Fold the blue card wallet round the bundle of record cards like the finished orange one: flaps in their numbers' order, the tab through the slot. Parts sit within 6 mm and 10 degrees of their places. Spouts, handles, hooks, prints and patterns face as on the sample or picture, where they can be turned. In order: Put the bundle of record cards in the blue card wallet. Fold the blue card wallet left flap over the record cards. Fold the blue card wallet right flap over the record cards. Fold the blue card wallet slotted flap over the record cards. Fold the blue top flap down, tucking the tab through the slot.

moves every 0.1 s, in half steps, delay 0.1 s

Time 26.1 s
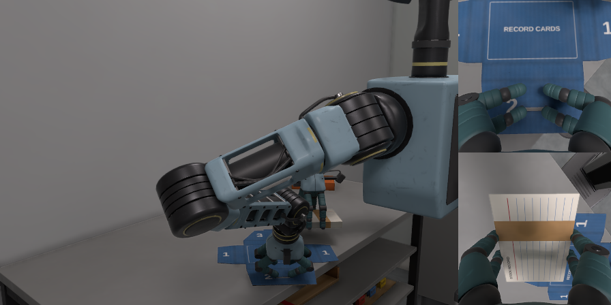C511 R556607550500600500503500400101t519442632i519559632m481558632r481441632e629546573 L530622497501589546600500498020t519518609i519482609m481481609r481518609e485551414

R487498486 L499472497498500499500
R487498486 L484458511494500498500
R487498486 L466454524490500493500
R487500484 L436462549481500489500
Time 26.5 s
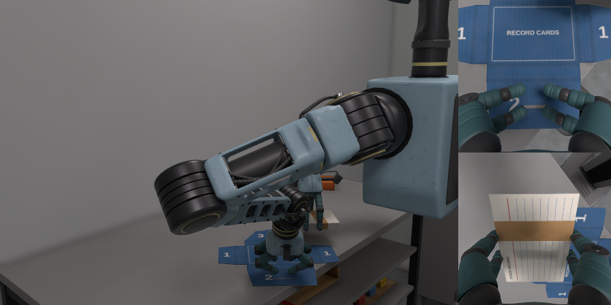C511 R554607548500600500503500400101t519442632i519559632m481558632r481441632e626547572 L529618496501590544600499498020t519518609i519482609m481481610r481518610e485549413

R488500486 L411472566473500486500e482454557
R488500486 L397476578469500482500
R487498486 L391476582467500481500
R487498486 L392476580467500481500
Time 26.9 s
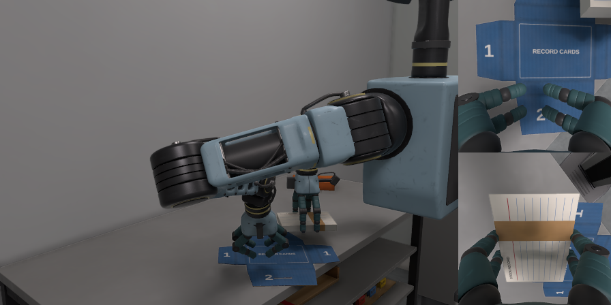C511 R552607546500600500503500400101t519442632i519559632m481558632r481441632e623548572 L515613506509595531600491499020t519518609i519482609m481481610r481518610e482541421

R487498486 L394476579467502481500
R488498486 L404480572470500483500
R488498486 L416482564474500484500
R487498484 L436488547481500489500
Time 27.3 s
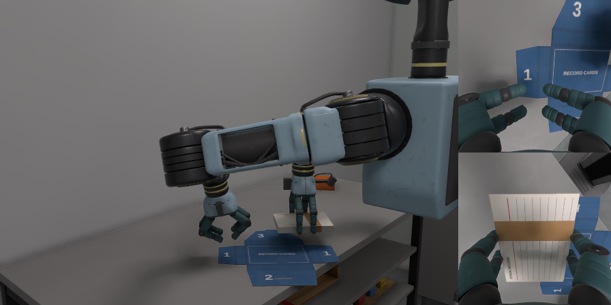C511 R549607543500600500503500400101t519442632i519559632m481558632r481441632e620548571 L496609520521597511598479501020t519518609i519482609m481481610r481518610e483539440

R487498484 L456492531487500494500
R487498484 L477496514492500499500
R487498484
R486498483
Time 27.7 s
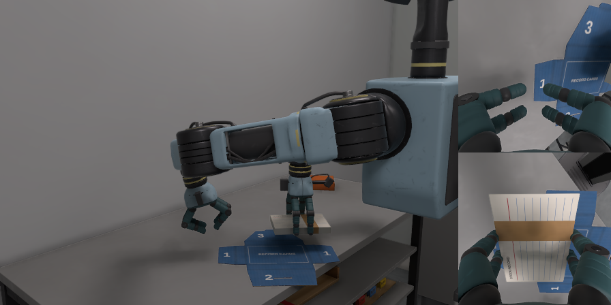C511 R546607541500600500503500400101t519442632i519559632m481558632r481441632e617549570 L487607527527596501596473503020t519518609i519482609m481481610r481518610e489539453

R481498479
R473498471
R466498463
R451498451
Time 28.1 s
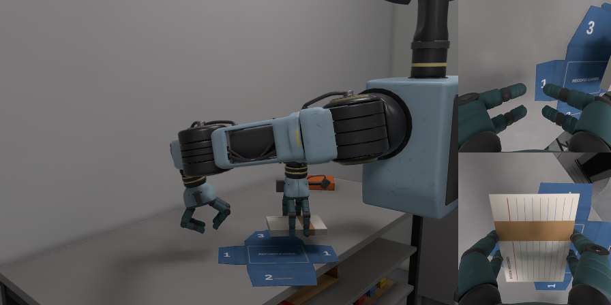C511 R543607537500600500503500400101t519442632i519559632m481558632r481441632e612550569 L486607527526596500596474503020t519518609i519482609m481481610r481518610e489539454

R445498446
R458498456
hold
hold
